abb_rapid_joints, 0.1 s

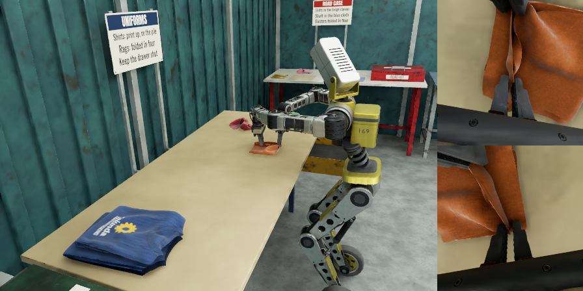R joints 79 55 -89 120 79 -77 62, 391 -172 847, 10 14 -99, 7 -99 -13, 11. L joints 85 -16 -95 41 99 -78 -121, 489 -143 849, -7 -18 -98, -7 98 -18, 7. Torso joints 355. Base. Camera -102 1711 1620, 40 -84 -37, -91 -41 -5
T_ROB_R: MoveAbsJ [79.3,55.0,-89.2,120.2,79.0,-76.5,61.9], vmax, fine, tool0;
T_ROB_R: g_MoveTo 10.6;
T_ROB_L: MoveAbsJ [85.3,-15.6,-95.3,40.9,99.4,-77.6,-121.3], vmax, fine, tool0;
T_ROB_L: g_MoveTo 7.4;
Set_torso [355.0];
Set_base [0.0,0.0,0.0];

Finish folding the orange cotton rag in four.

T_ROB_R: MoveAbsJ [79.9,54.3,-90.0,120.3,77.5,-79.1,63.4], vmax, fine, tool0;
T_ROB_R: g_MoveTo 23.6;
T_ROB_L: MoveAbsJ [84.4,-16.9,-94.4,38.3,99.7,-76.8,-122.4], vmax, fine, tool0;
T_ROB_L: g_MoveTo 24.4;
